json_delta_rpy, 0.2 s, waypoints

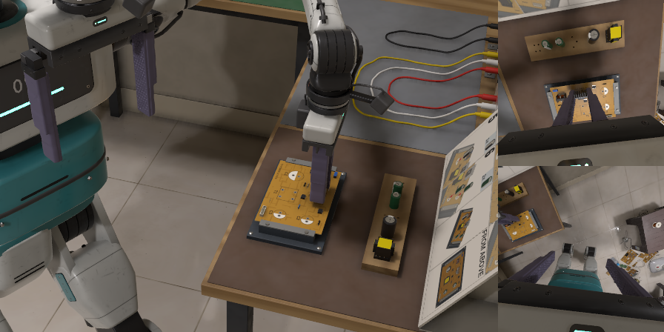R 304 4 318, 0 0 -100, 0 -100 0, 128. L 365 370 45, 0 0 -100, 48 -88 0, 29. Base. Camera 976 -418 877, -55 56 -62, 70 71 2

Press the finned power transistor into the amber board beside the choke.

{"right": {"position": {"x": 1.1, "y": 0.6, "z": -0.5}, "rotation": {"roll": 0.0, "pitch": 0.1, "yaw": 0.0}}, "left": {"position": {"x": 0.0, "y": 0.1, "z": -14.4}, "rotation": {"roll": -0.5, "pitch": 0.1, "yaw": 0.1}, "grip": 0.00}, "base": {"forward": 0.2, "left": -0.1, "turn_left": 0.0}}
